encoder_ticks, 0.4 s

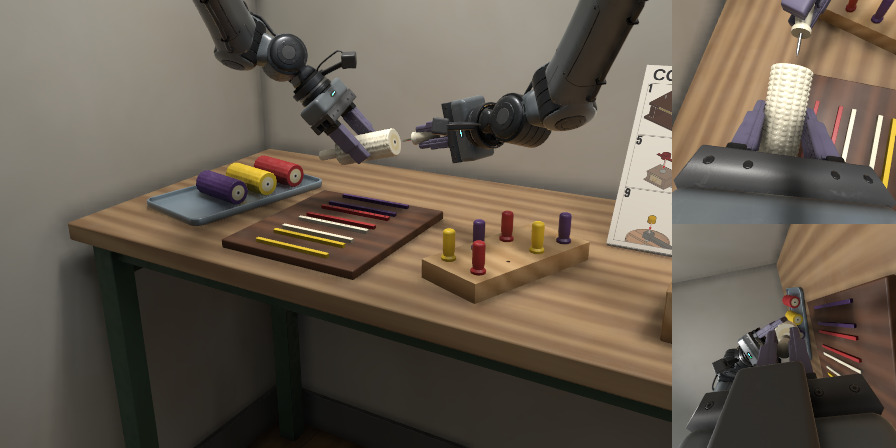R joints -8 9 -38 62 -31 19 70, 266 86 162, 35 89 -28, -8 -27 -96, 16. L joints -23 4 20 80 -63 -28 124, 257 202 132, 30 -59 -75, -95 -14 -27, 46. Torso joints 765. Base. Camera -809 -456 459, 77 53 -35, 55 -83 -3
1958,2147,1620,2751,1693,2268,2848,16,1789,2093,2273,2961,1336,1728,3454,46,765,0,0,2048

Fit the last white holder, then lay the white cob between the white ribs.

1962,2146,1620,2747,1692,2268,2849,0,1789,2093,2273,2962,1335,1729,3455,37,766,0,0,2048
